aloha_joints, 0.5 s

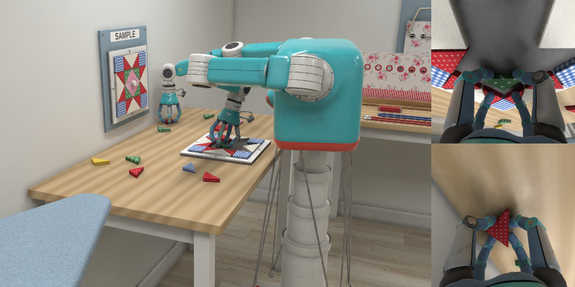R joints 79 43 -90 40 -76 74 85, 613 -378 13, -1 0 -100, -26 96 0, 29, tips 0 -24 123, 18 0 121, 0 19 121, -24 0 122. L joints 95 2 -90 94 -102 86 -78, 323 -70 30, 24 16 -96, -96 19 -21, 48, tips 0 30 123, 30 0 123, 0 -31 123, -31 0 123. Torso joints 403. Base. Camera 44 1485 535, 18 -93 -31, -98 -19 1
[1.665, 0.035, -1.577, 1.637, -1.789, 1.508, -1.358, 0.38, 0.000, 0.030, 0.123, 0.030, 0.000, 0.123, 0.000, -0.031, 0.123, -0.031, 0.000, 0.123, 1.376, 0.754, -1.565, 0.696, -1.327, 1.289, 1.488, 0.23, 0.000, -0.024, 0.123, 0.018, 0.000, 0.121, 0.000, 0.019, 0.121, -0.024, 0.000, 0.122, 0.403, 0.000, 0.000, 0.000]

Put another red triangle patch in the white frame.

[1.659, 0.093, -1.591, 1.645, -1.800, 1.489, -1.402, 0.38, 0.000, 0.030, 0.123, 0.031, 0.000, 0.123, 0.000, -0.031, 0.123, -0.030, 0.000, 0.123, 1.396, 0.781, -1.565, 0.741, -1.328, 1.304, 1.502, 0.11, 0.000, 0.000, 0.110, -0.006, -0.002, 0.107, -0.002, -0.006, 0.106, 0.009, -0.001, 0.102, 0.403, 0.000, 0.000, 0.000]
